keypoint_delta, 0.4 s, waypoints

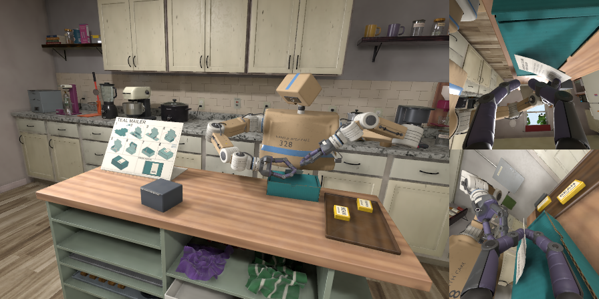R 306 352 962, 99 10 -12, -15 82 -56, 0, tips 0 -6 145, 0 5 146. L 366 335 1023, -72 67 20, -27 0 -96, 13, tips 0 15 146, 0 -14 146. Base. Camera 468, 1 27 96, 100 -3 0

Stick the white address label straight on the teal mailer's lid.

R501500506499511497497505491t500523486i500466476 L470509508499499495501499503t500500500i500500500
